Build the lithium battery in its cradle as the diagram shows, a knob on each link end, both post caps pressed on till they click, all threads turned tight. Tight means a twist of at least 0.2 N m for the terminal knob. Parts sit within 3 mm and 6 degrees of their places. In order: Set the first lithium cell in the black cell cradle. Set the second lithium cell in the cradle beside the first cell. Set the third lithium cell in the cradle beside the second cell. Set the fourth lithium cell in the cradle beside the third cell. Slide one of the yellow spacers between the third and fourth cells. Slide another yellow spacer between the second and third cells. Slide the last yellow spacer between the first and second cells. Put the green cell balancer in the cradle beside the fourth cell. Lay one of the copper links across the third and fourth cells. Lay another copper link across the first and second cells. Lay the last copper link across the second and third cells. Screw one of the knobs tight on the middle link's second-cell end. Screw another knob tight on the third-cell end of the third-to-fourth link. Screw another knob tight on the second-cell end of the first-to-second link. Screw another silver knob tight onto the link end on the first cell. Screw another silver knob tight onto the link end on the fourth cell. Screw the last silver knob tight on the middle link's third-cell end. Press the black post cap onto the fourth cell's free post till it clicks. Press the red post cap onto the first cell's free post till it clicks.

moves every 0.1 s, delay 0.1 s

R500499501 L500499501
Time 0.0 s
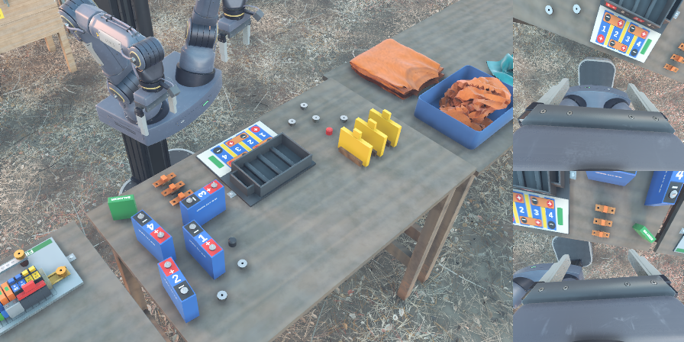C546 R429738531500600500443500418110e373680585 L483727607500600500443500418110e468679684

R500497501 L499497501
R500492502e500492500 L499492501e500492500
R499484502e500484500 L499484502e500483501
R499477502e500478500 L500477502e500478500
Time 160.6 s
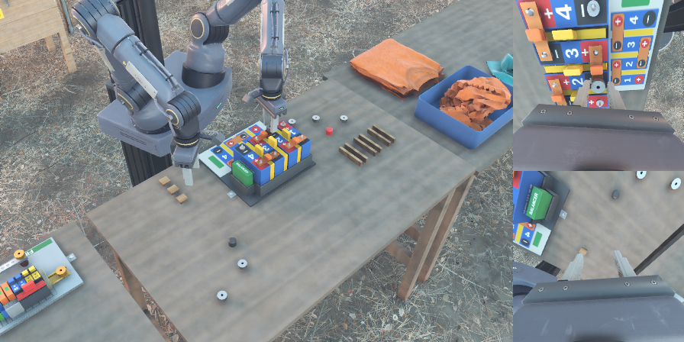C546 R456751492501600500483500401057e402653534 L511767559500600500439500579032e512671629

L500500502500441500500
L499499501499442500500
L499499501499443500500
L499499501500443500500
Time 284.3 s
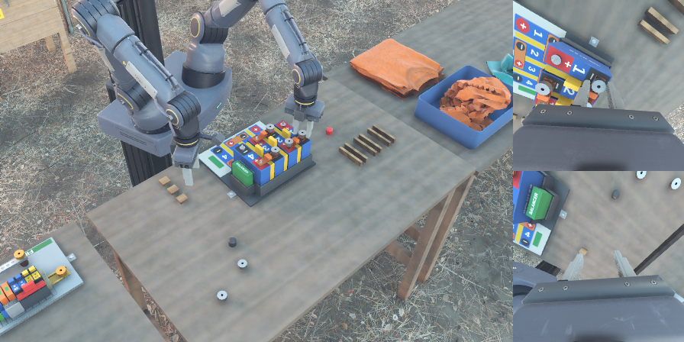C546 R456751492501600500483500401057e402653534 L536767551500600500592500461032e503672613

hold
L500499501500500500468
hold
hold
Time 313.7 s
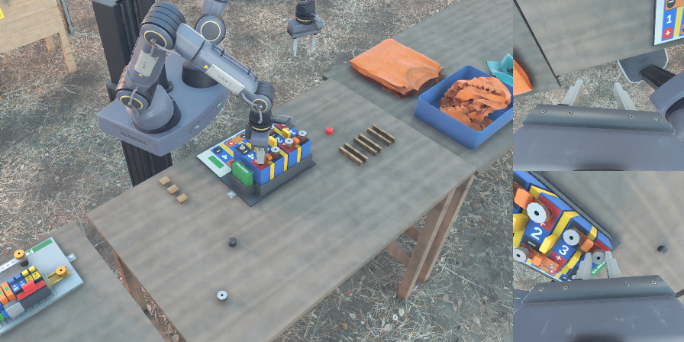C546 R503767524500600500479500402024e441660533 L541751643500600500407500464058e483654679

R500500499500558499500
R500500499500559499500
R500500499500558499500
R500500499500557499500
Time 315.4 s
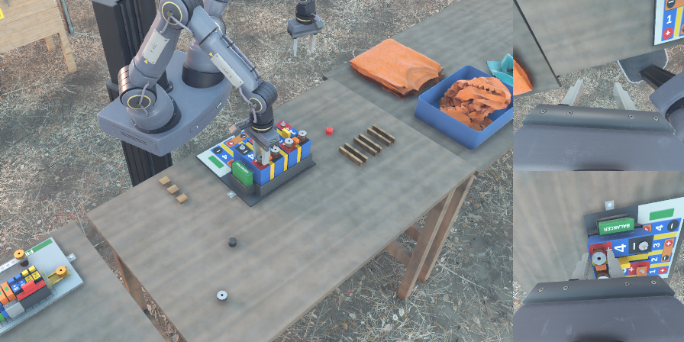C546 R503767524500600499441500581032e451659554 L541751643500600500407500464058e483654679

R498499500500492500500
R498499500500482500500
R498500500500466500500
R499500500500452500500
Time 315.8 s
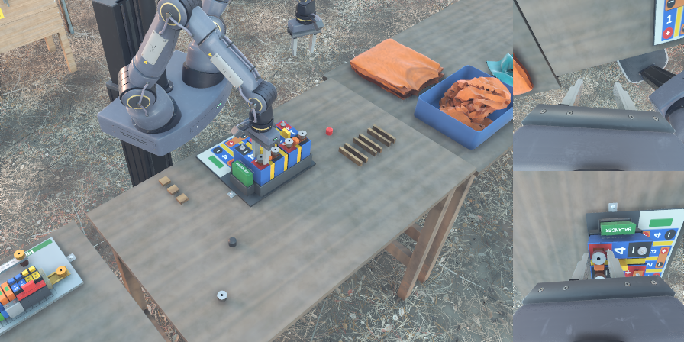C546 R503767524500600499428500569032e450658553 L541751643500600500407500464058e483654679

R499499500500445500500
R499499500500444500500
R499499500500443500500
R499500500500445500500
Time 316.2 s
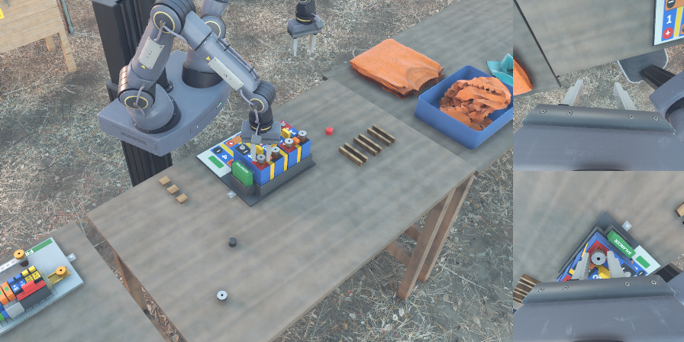C546 R503767524500600500400500498032e446658545 L541751643500600500407500464058e483654679

R499500500500444500500
R499500500500444500500
R499499500500444500500
R499499500499443500500
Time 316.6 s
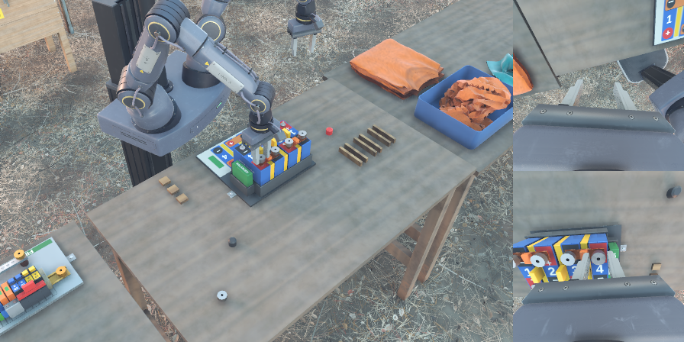C546 R503767524500600500433500426032e444659538 L541751643500600500407500464058e483654679

R499499500499444500500
R498500500500444500500
R499500500500444501500
R499500500500443501500
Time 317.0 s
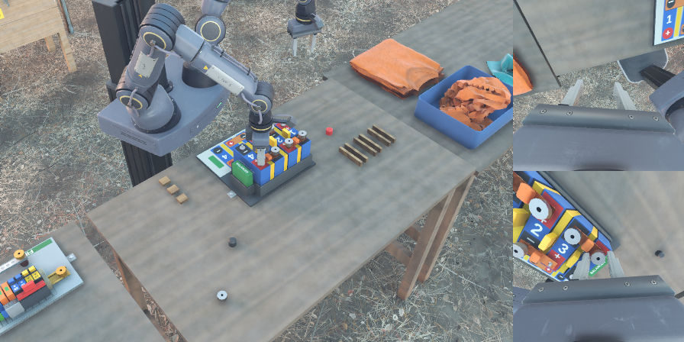C546 R503767523500600500508500400032e441661532 L541751643500600500407500464058e483654679

R499499501500444500500
R499499500500445499500
R499499500499443500500
R499500500499443500500
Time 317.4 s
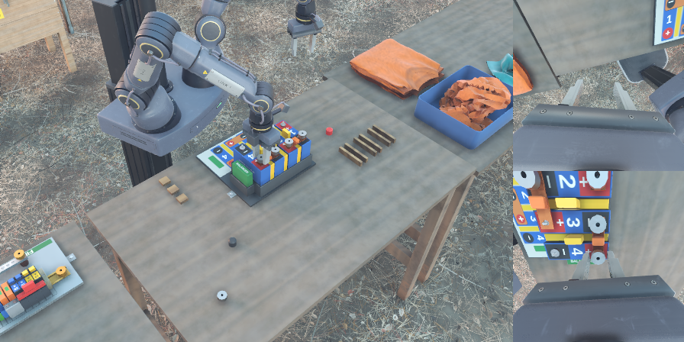C546 R503767524500600500578500437032e439663526 L541751643500600500407500464058e483654679

R499500501500444500500
R498500501500444500500
R499499500500444500500
R499499500500444500500
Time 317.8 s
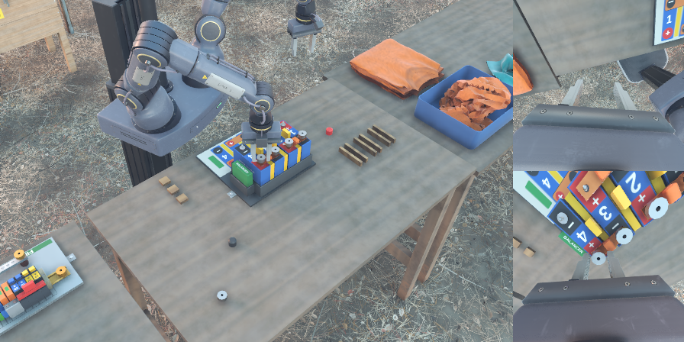C546 R503767524500600500599500514032e437666521 L541751643500600500407500464058e483654679

R499499500500445500500
R499500501500446500500
R499500500500455500500
R499500500500466500500
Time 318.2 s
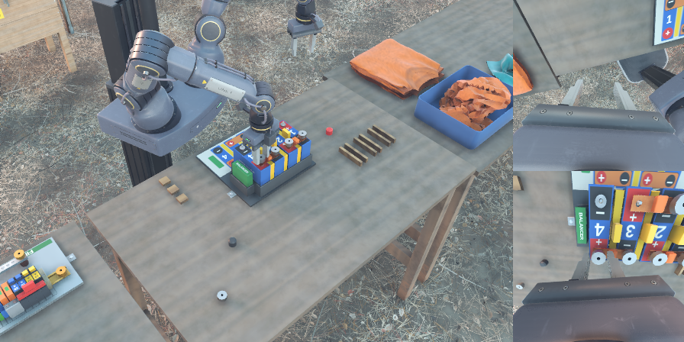C546 R503767524500600500561500579032e436669515 L541751643500600500407500464058e483654679

R499499500500481500500
hold
hold
R499499500500500499468
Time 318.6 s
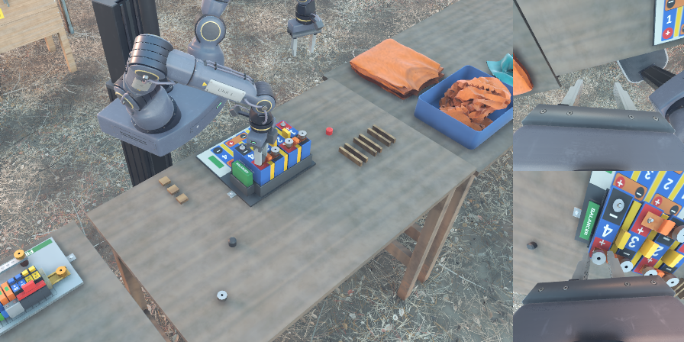C546 R503767524500600500540500591032e436670514 L541751643500600500407500464058e483654679

hold
hold
hold
R499500500
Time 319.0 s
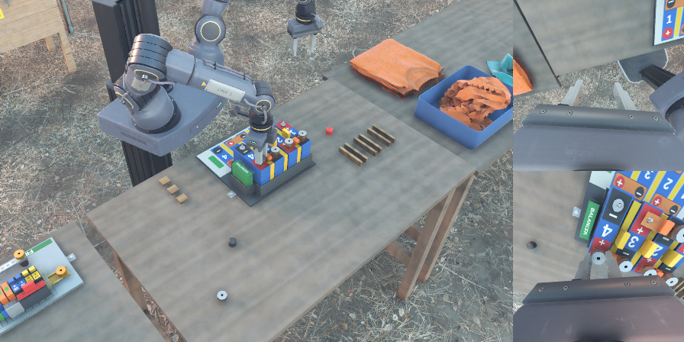C546 R503767524501600500540500592026e435670514 L541751643500600500407500464058e483654679

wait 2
R499500500500523500500
R499500500500547500500
R499500500500558500500
R499500500500557500500
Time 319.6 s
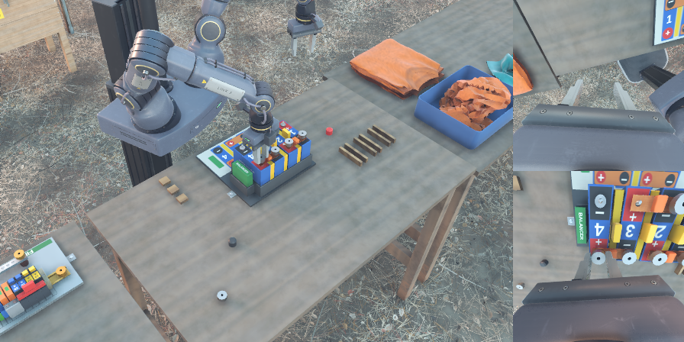C546 R503767524500600500574500567026e436668516 L541751643500600500407500464058e483654679

R499500500500558500500
R499500500500558500500
R499500500500558500500
R499500500501559500500
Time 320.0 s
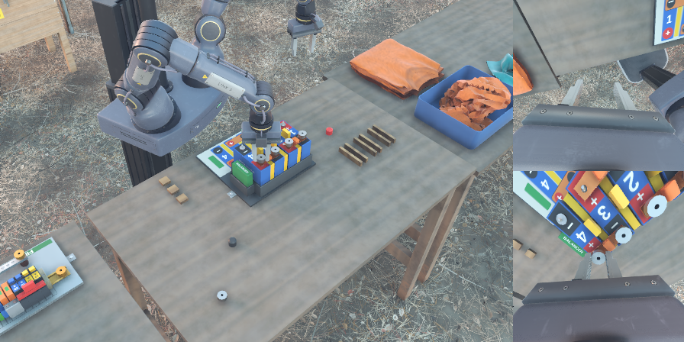C546 R503767524500600499599500489026e438665521 L541751643500600500407500464058e483654679

R499499500501558499500
R499499500500559499500
R499499500500557500500
R499499500500558500500
